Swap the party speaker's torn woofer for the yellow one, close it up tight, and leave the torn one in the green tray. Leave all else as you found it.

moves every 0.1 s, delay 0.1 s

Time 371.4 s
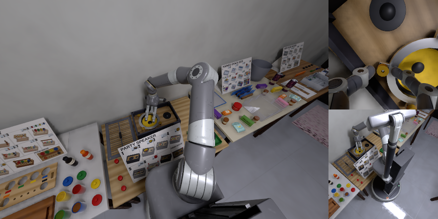C550 R480695416500600501476501403032t500471676i530622659m500526678r470623659e542573359

Rt500503500i500502498m500498500r500502498
Rt500505500m500495500
Rt500505500
Rt500505500i500503497m500495500
Rt500505500m500495500
Rt500500499m500495500
Rt500509497i500503498m500486495r500501499
Rt500521491i500499500m500469485r500498501
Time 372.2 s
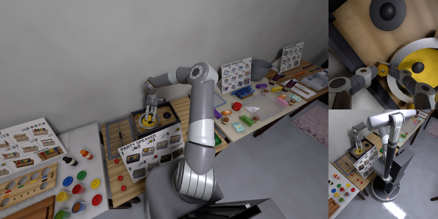C550 R480695416500600501475501403021t500477676i530621661m500521678r470622659e542573359

Rt500532484i500495504m500456473r500495504
Rt500532484i500492506m500456473r500493506
Ri500492506m500455473r500494504
Rt500529486i500492506m500455472r500496503
Rt500521489i500492505m500463477r500496503
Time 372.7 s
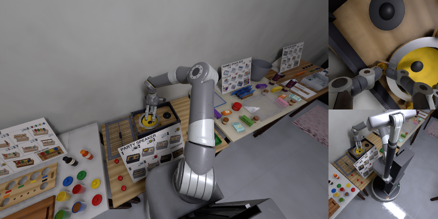C550 R480694416500600501475501403002t500487672i530614665m500512675r470612667e542573359

R501505502499505500500t500522489i500492505r500495503
R501506501499512500500i500492505r500498502
R501506501499515500500i500492504r500499500
R501507501500515500500i500494503r500497502
R502507501500513500500i500496502m500462476r500495503
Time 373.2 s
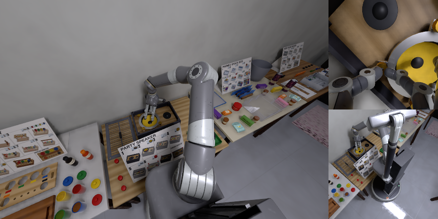C550 R480694416500600500463500407003t500486672i530602673m500512675r470607670e541572359

R502507501499509500500i500495502r500495503
R500501501500498500500
hold
hold
hold
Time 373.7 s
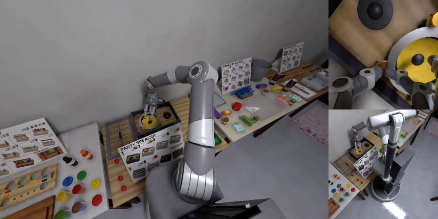C550 R479693416500600501457501410003t500486673i530595676m500512675r470602673e541571358

hold
R501505501499508500500
R502508502499515499500
R502508501499517499500
R503509501499517500500
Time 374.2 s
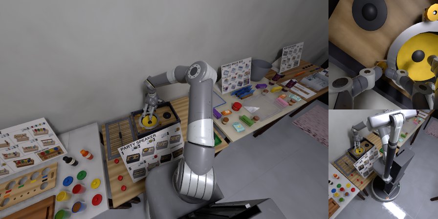C550 R479694416500600501446501416004t500486673i530595676m500513675r470602674e540572359

R503509501499515500500
R503509500499511500500
R503509500499507500500
hold
hold
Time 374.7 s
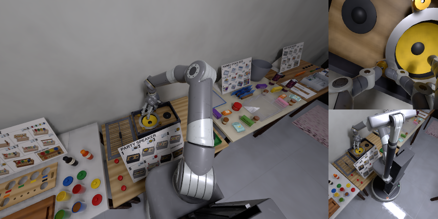C550 R479693417500600501432500427004t500486673i530595676m500513676r470602674e539571359

Rr500499500
R503508499t500515493i500508496m500472485r500505497
R503506499t500499500i500520489m500494497r500514491
R504502498t500488503i500522487m500511502r500516489
R505491494499504499500t500485503i500519487m500514502r500513490
R507479487499507500500t500483504i500513490m500516503r500512490
R512481471500513500500t500492501m500507501e514474481
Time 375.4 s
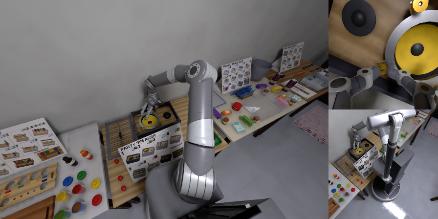C550 R480692415500600500430500429019t500478675i530617663m500520677r470617664e539569357

R519493456500520500500t500498500m500501500r500505496
R521501451500523500500m500499500
R519502452499522500500t500501500
R516501458499518500500
R514501468499515500500
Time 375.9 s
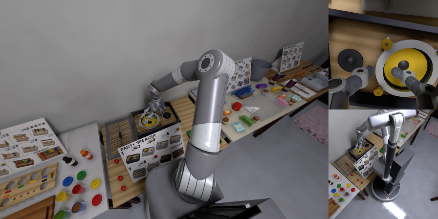C550 R489688393500600500410500457032t500471676i530625657m500526678r470625657e545553344

R508501482499509500500
hold
R500501500
hold
R500501500
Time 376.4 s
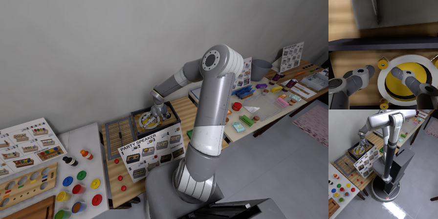C550 R493688384500600500404500471032t500471676i530625657m500526678r470625657e546548339

R500508500500499500500
R501516500
R501517499499499500500e501511511
R500513499e501509509
R500508500e500505505
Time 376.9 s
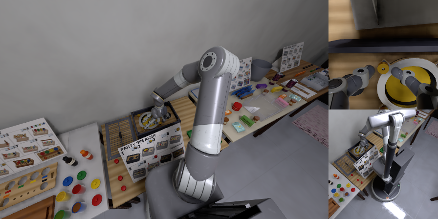C550 R493693384500600499405500470032t500471676i530625657m500526678r470625657e546552343

Re499501501
hold
hold
Rt500504500m500496500
Rt500505500m500495500
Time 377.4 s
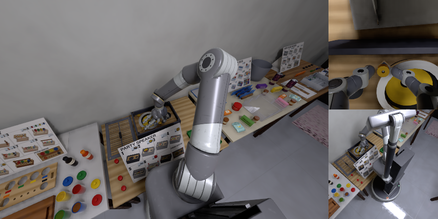C550 R493695384500600499405500469032t500471676i530625657m500526678r470625657e545553344

Rt500505500
Rt500505500m500495500
Rt500505500m500495500
Rt500501500m500499500
Rt500512495i500498502m500482492r500498502
Rt500523489i500494505m500465482r500494505
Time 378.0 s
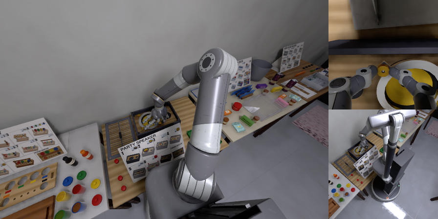C550 R493695384500600499405500469021t500477676i530625657m500521679r470625657e545553344

Rt500531484i500491508m500454472r500492507
Ri500492507m500455474r500492506
Rt500530485i500492506m500455473r500492506
Ri500492506r500492506
R500499500500501500500r500492505
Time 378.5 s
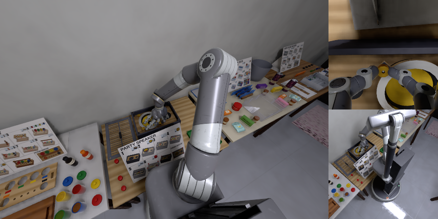C550 R493695384500600499405500469017t500479675i530614666m500519677r470615665e545553344

R499499500500506500500i500498501r500492505
R499499500501512500500r500493504
R499499500501514500500r500493504
R499499500500514500500i500497502r500494503
R499499500500515500500i500495503r500495503
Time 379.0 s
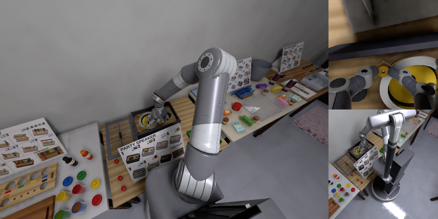C550 R493695384500600500401500484017t500479675i530608670m500519677r470604672e544552343

R499499500500515500500i500496502r500496502
R499499500500514500500
R499499500500514500500i500498501e498499500
R499499500500515500500i500496502r500498500
R499499500500514500500
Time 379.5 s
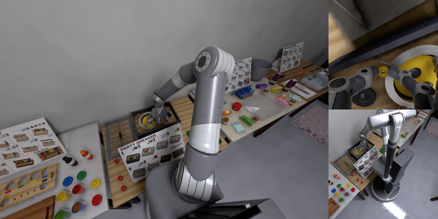C550 R493696384500600499401500511017t500479675i530603673m500519677r470597675e542551343

R499499500500508500500r500498501
Ri500497501
hold
hold
R499499500500507500500i500497501
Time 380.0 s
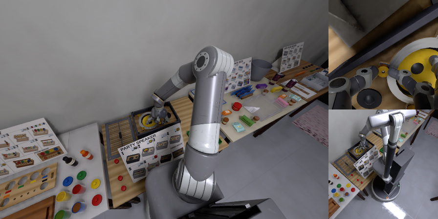C550 R493696384500600499403500524017t500479675i530597675m500519677r470595676e541551343

R499499500500514500500
R499499500500517500500
R499499501500516500500
R499499501500513499500
R499499500500509500500
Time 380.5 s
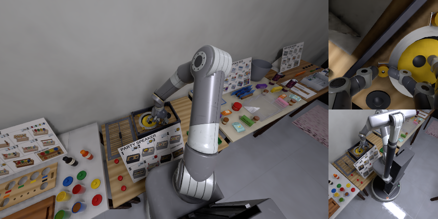C550 R493696384500600499412500547017t500479675i530594676m500519677r470595677e538550342

R499499500501505500500
hold
hold
Rt500523490m500465482
Rt500508497m500487495
Rt500499500m500501500
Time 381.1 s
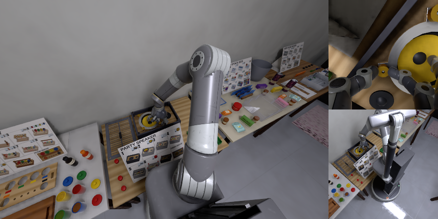C550 R493696384500600500415500553019t500478675i530594676m500519677r470595677e537549342

Rt500498500m500502500
Rt500498500m500503500
Rt500498500m500503500
Rt500498499
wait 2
Rt500499500i500509496m500501500r500509496
R501500500500499500500t500499501i500517491m500502500r500517491
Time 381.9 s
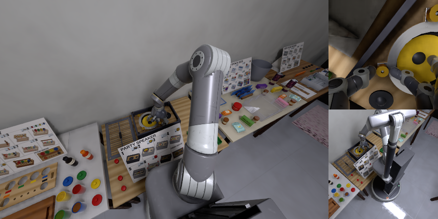C550 R493695384500600500415500553027t500474675i530595676m500524678r470595676e537549342

R501500500499493500500t500499501i500517490r500517490
R501500500499487500500t500499501i500516489r500513491
R501500500500485500500i500514489r500511492
R500500499500484500500i500511492r500511491
R500500499500484500500i500507495r500508493e508504502
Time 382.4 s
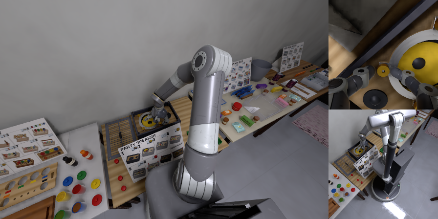C550 R493695384500600499406501535030t500472676i530619661m500526678r470618663e539550342

R500500500500484500500r500504496
R500500501500484500500i500501499r500505496
R500500500500484500500
R500500500500484500500
R500500500500484500500r500501499
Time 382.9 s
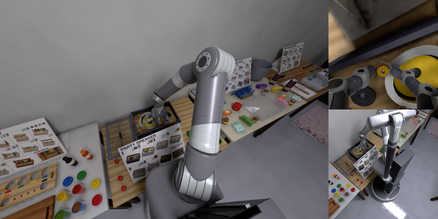C550 R493695384500600499400500505030t500472676i530625657m500526678r470624657e542551343

R500500500500484500500
R500500500500484500500
R500500500500484501500
R500500500500486501500
R501500500500492500500
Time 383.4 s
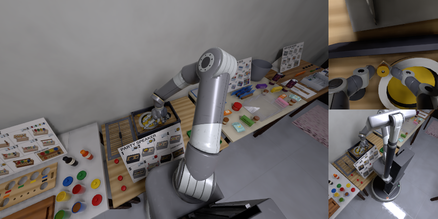C550 R493695384500600499403500474030t500472676i530625657m500526678r470625657e545552344

hold
hold
R500500500500500500500t500504500m500497500
Rt500505500m500496500
Rt500505500
Rt500505500m500496500
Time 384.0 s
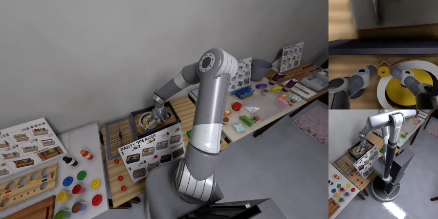C550 R493695384500600499405500469026t500475676i530625657m500523678r470625657e545553344

Rt500505500m500496500
Rt500505498i500499501m500493498r500499501
Rt500517493i500495504m500474489r500495504
Rt500527486i500493506m500459477r500493506
Rt500530484i500493506m500455473r500493506
Rt500531484i500492506m500455473r500492506
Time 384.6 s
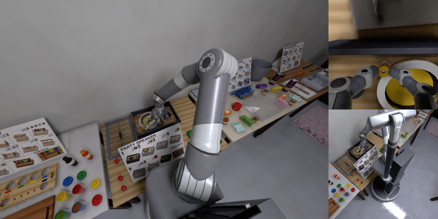C550 R493695384500600499405500469018t500479675i530621660m500520677r470621661e545553344

Rt500530485i500492506r500492506
Ri500492506r500492506
R499499500500501500500i500492505r500492505
R498498500500506500500i500492505r500493505
R498498500501512500500
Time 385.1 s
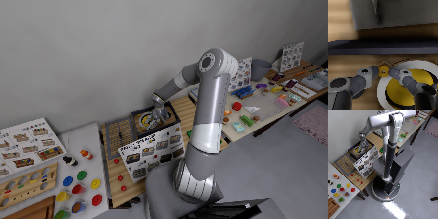C550 R493696384500600499405500470017t500480675i530609669m500520677r470609669e545553344

R498499500501515500500i500494503r500496502
R498498500500515500500r500502499
R498498500500515500500i500495502r500502498
R498499500500515500500i500495502r500499500e497499499
R498499500500515500500
